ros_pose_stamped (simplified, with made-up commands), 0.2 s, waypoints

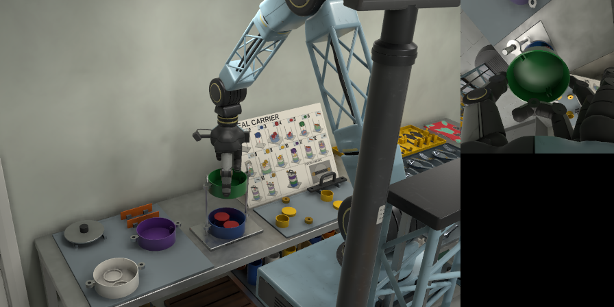R 630 3 200, -4 0 -100, 81 -59 -3, 114, tips 0 -69 178, 30 123 158, 0 68 178, -30 -26 119. Base. Camera -506 774 972, 74 -51 -45, -56 -83 2
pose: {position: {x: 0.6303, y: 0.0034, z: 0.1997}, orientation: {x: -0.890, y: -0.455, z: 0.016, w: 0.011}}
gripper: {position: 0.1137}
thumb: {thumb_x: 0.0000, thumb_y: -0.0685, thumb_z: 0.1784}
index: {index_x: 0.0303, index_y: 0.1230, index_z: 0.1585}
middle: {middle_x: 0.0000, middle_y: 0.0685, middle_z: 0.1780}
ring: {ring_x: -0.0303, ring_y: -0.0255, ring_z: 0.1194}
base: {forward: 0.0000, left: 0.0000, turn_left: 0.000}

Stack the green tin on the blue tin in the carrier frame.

pose: {position: {x: 0.6304, y: 0.0034, z: 0.1615}, orientation: {x: -0.890, y: -0.455, z: 0.015, w: 0.010}}
gripper: {position: 0.0983}
thumb: {thumb_x: 0.0000, thumb_y: -0.0613, thumb_z: 0.1794}
index: {index_x: 0.0303, index_y: 0.1229, index_z: 0.1586}
middle: {middle_x: 0.0000, middle_y: 0.0570, middle_z: 0.1789}
ring: {ring_x: -0.0303, ring_y: -0.0254, ring_z: 0.1196}
base: {forward: 0.0001, left: 0.0000, turn_left: 0.000}
